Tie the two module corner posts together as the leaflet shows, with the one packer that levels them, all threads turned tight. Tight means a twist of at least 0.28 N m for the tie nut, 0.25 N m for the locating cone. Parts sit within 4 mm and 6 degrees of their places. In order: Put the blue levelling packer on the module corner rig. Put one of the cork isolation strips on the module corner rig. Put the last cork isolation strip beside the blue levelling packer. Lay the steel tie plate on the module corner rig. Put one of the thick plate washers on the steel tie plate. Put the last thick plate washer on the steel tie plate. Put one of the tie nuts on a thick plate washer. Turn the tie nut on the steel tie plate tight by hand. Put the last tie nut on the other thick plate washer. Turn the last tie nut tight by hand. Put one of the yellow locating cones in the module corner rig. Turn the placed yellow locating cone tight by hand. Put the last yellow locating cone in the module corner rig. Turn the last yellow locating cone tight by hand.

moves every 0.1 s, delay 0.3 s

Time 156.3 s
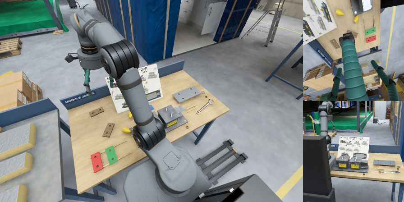C549 R427613371485598491578507438128e476548332

hold
B500495500
B500483500
B500468501
B500455501
B500447501
B500445500
B500450500
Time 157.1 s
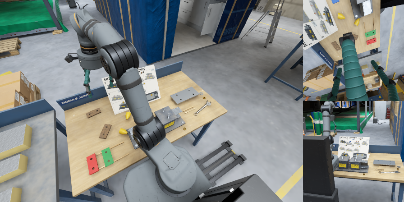C549 R428613371485599492578506438128e475548331

B500459501
B500473501
B500488500
hold
hold
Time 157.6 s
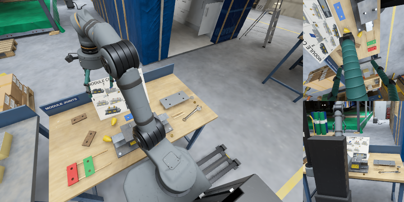C549 R427613371485598491578507437128e474548331

hold
hold
hold
hold
hold
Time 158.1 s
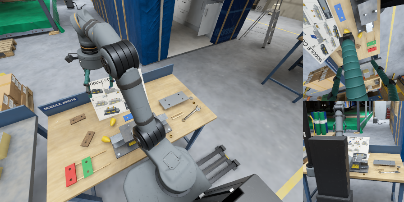C549 R427613371485598491578506438128e476548332

R504509502498495501460
R509519505496490502460
R512526508494487503460
R513530508493485504460
R513532508493484505466
